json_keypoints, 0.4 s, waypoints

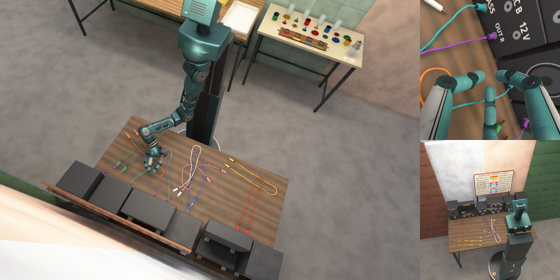R 502 -76 94, 81 23 -54, 49 -76 42, 20, tips 0 -18 153, 16 9 153, -16 9 152. Base. Camera 831 304 1374, -47 -10 -88, -39 91 11
{"arm": {"points": [404.3, -103.9, 158.7, 491.6, -61.1, 85.5, 511.5, -91.7, 102.5], "thumb": [0.0, -18.4, 152.5], "index": [16.2, 9.4, 152.6], "middle": [-15.8, 9.1, 152.5]}, "base": [0.0, 0.0, 0.000]}

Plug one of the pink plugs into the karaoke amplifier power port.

{"arm": {"points": [348.3, 3.8, 145.6, 410.6, 76.8, 70.7, 441.4, 56.5, 87.6], "thumb": [0.0, -17.9, 152.5], "index": [15.8, 9.1, 152.0], "middle": [-15.5, 9.2, 152.6]}, "base": [0.2, 0.0, 0.001]}
